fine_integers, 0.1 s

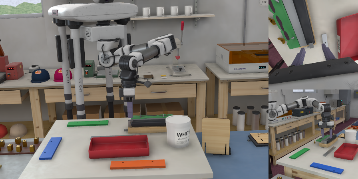R 722 -123 932, 4 -2 -100, 88 -47 5, 57. Camera 1985 -743 1422, -86 44 -26, 46 88 -4
72181,-12261,93182,26579,15995,359,5706

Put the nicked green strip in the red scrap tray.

71222,-7119,93266,26376,15874,498,5706
